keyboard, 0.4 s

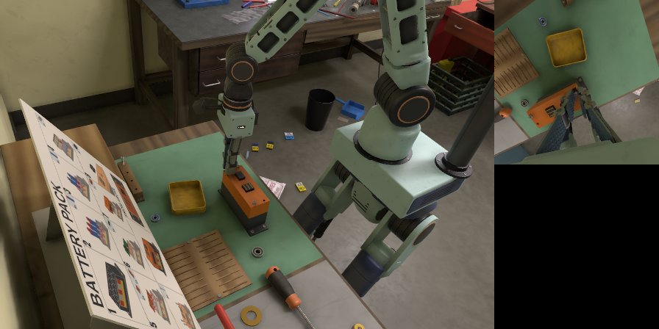R 28 683 751, -1 100 -1, -30 1 95, 12. Base. Camera 795, 7 67 74, 99 -11 0

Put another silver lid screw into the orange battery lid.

> a8 r16 w1 q5 z4
